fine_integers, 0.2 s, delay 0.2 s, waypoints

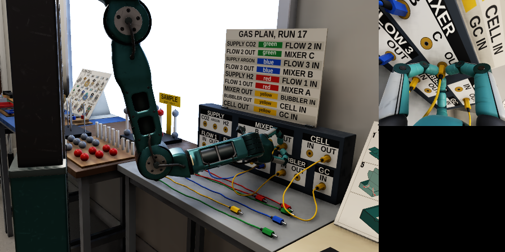R 598 114 135, 93 37 -8, 36 -80 48, 17, tips 0 -16 137, 15 9 137, -15 9 137. Base. Camera -50 -882 456, 31 93 -22, 95 -31 3
59790,11360,13500,20393,9571,20649,1743,0,-1626,13684,1485,857,13703,-1527,882,13665,0,0,0

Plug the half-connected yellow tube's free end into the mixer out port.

59798,11357,13513,20404,9570,20648,897,0,-1357,13495,715,430,13451,-995,577,13451,12,0,-2
